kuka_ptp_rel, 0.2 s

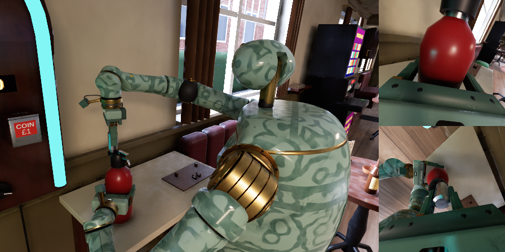R joints 108 0 -89 56 -122 122 149, 535 7 309, 0 -1 -100, 73 -69 1, 32. L joints 37 30 -56 86 -40 31 -114, 514 7 124, 36 -93 1, -93 -36 0, 93. Torso joints 383. Base. Camera 3 649 647, 35 -88 -32, -92 -38 6

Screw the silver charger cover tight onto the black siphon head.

R: GRIP(23.3)
L: GRIP(82.7)
